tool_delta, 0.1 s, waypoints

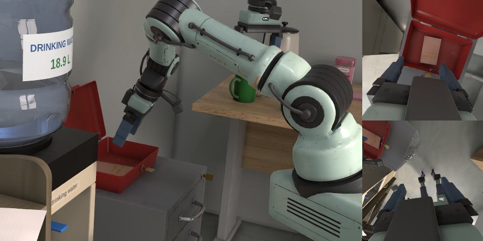R 210 299 1482, 0 100 0, 90 0 43, 94. L -100 522 1481, -37 92 9, 23 0 97, 94. Camera 660, 3 30 95, 100 -9 0

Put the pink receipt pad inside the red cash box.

R500500500 L491487479501499500500
